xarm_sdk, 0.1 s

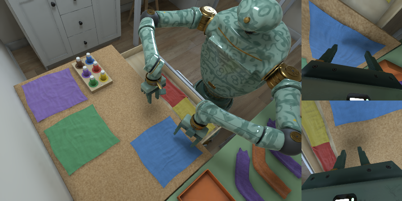R 575 -82 873, 0 18 -98, 100 -1 0, 36. L 571 153 833, 27 2 -96, -26 96 -5, 84. Base. Camera 947 237 1636, -39 -35 -85, -78 61 11
right.set_servo_cartesian([574.9, -81.9, 872.9, 179.8, -10.4, 89.7])
right.set_gripper_position(280)
left.set_servo_cartesian([570.8, 153.4, 833.1, -177.0, 15.3, -164.1])
left.set_gripper_position(653)
base.move(0.0, 0.0, 0.0)

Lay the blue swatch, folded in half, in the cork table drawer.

right.set_servo_cartesian([590.7, -78.6, 871.5, 179.6, -10.4, 89.7])
left.set_servo_cartesian([579.6, 165.3, 835.6, -176.3, 12.7, -156.2])
left.set_gripper_position(634)
